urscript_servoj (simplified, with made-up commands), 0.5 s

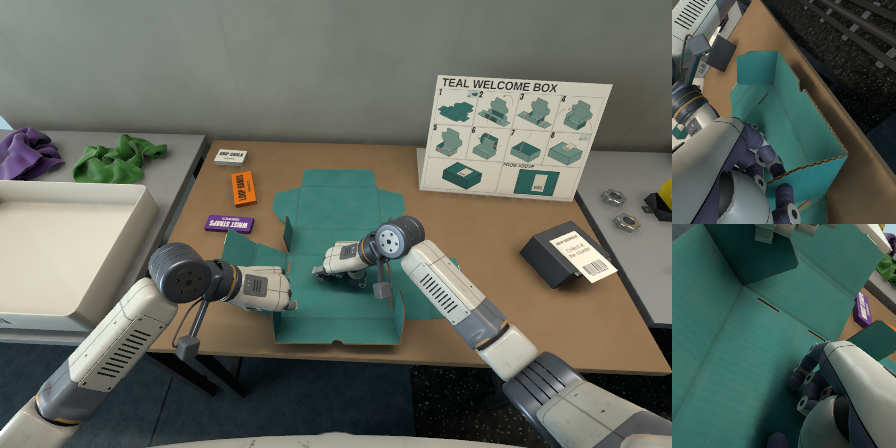R joints 22 16 -38 91 51 -71 -44, 470 -10 -1, 1 1 -100, 19 98 1, 28, tips 15 17 107, 16 77 108, 6 44 74, -10 40 66, -22 39 60. L joints 4 34 -25 124 56 -75 -55, 381 119 70, 24 -1 -97, 1 100 0, 0, tips 18 -39 105, 19 -53 106, 6 -45 63, -10 -42 56, -22 -41 51. Torso joints 741. Base. Head 0 52. Camera 120 0 666, 62 0 -79, 0 -100 0
right: servoj([0.3811, 0.2722, -0.6684, 1.5892, 0.8860, -1.2312, -0.7718])
right: rq_move(181)
right: set_thumb([0.015, 0.017, 0.107])
right: set_index([0.016, 0.077, 0.108])
right: set_middle([0.006, 0.044, 0.074])
right: set_ring([-0.010, 0.040, 0.066])
right: set_little([-0.022, 0.039, 0.060])
left: servoj([0.0632, 0.5995, -0.4280, 2.1580, 0.9805, -1.3107, -0.9660])
left: rq_move(255)
left: set_thumb([0.018, -0.039, 0.105])
left: set_index([0.019, -0.053, 0.106])
left: set_middle([0.006, -0.045, 0.063])
left: set_ring([-0.010, -0.042, 0.056])
left: set_little([-0.022, -0.041, 0.051])
set_torso([0.741])
set_base([0.000, 0.000, 0.0000])
set_head([-0.0002, 0.9073])

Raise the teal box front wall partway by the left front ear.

right: servoj([0.3769, 0.2693, -0.6726, 1.5553, 0.8910, -1.2194, -0.7946])
right: rq_move(174)
right: set_thumb([0.013, 0.015, 0.108])
right: set_index([0.015, 0.078, 0.110])
right: set_little([-0.021, 0.039, 0.060])
left: servoj([0.3067, 0.5020, -0.4791, 1.8108, 1.1366, -1.4574, -0.9931])
left: rq_move(254)
left: set_thumb([0.019, -0.048, 0.100])
left: set_index([0.021, -0.044, 0.101])
left: set_ring([-0.010, -0.044, 0.056])
left: set_little([-0.021, -0.041, 0.051])
set_base([0.000, 0.000, -0.0003])
